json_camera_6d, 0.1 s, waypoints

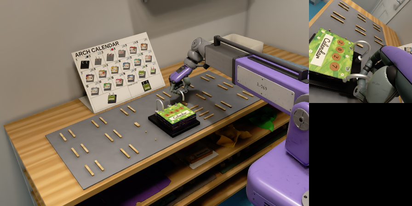R 110 -32 1391, 6 89 46, -95 19 -25, 0, tips 17 42 103, 20 51 102, 7 32 70, -8 29 64, -17 31 56. Base. Camera 785, -6 -86 -51
{"arm": {"position": [0.110, -0.032, 1.391], "rotation": [0.308, 0.417, -0.855, -0.949, 0.194, -0.247], "gripper": 0.000, "thumb": [0.017, 0.042, 0.103], "index": [0.020, 0.051, 0.102], "middle": [0.007, 0.032, 0.070], "ring": [-0.008, 0.029, 0.064], "little": [-0.017, 0.031, 0.056]}, "base": [0.000, 0.000, 0.000]}

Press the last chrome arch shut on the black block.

{"arm": {"position": [0.082, -0.029, 1.381], "rotation": [0.256, 0.412, -0.874, -0.964, 0.172, -0.202], "gripper": 0.000, "thumb": [0.019, 0.049, 0.099], "index": [0.022, 0.045, 0.098], "middle": [0.007, 0.032, 0.069], "ring": [-0.008, 0.029, 0.063], "little": [-0.016, 0.031, 0.057]}, "base": [0.000, -0.001, 0.000]}
